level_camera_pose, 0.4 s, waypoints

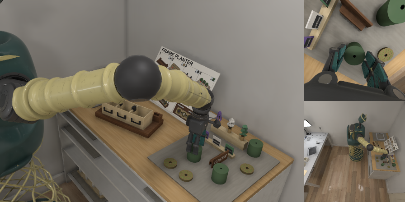R 220 836 1006, 0 100 0, -49 0 -87, 57. Base. Camera 915, 2 53 85, 100 -4 0
R555709502500600500451500413057 B500500500

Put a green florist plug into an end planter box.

R552697504500600500451500413047
